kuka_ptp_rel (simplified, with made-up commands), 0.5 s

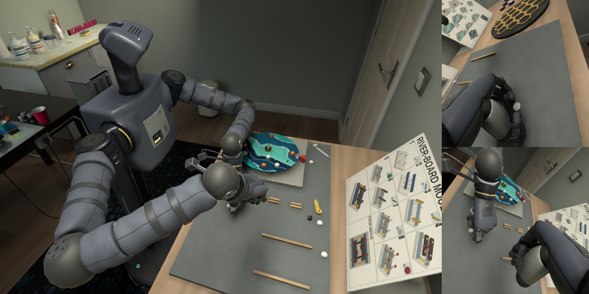R joints 94 61 -76 103 112 -73 -27, 506 -212 186, 0 0 -100, 34 94 0, 0, tips 21 44 80, 17 48 124, 6 44 75, -10 40 66, -23 39 60. L joints 68 17 -78 109 57 -66 32, 429 -109 17, -9 -5 -99, -50 86 0, 14, tips 17 -27 106, 17 -67 108, 6 -44 75, -9 -40 66, -21 -39 59. Torso joints 636. Base. Camera 609 -623 742, -28 72 -64, 95 32 -5

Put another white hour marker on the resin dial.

R: PTP_REL {A1 -0.03, A2 -0.03, A3 -0.01, A4 -0.11, A5 0.02, A6 -0.01, A7 -0.08}
L: PTP_REL {A1 -1.06, A2 0.18, A3 -0.60, A4 -0.51, A5 -0.99, A6 0.93, A7 -0.46}
L: GRIP(12.5)
L: SET_thumb({thumb_x 0.5, thumb_y -2.6, thumb_z -0.2})
L: SET_index({index_x 0.5, index_y 2.5, index_z -0.1})
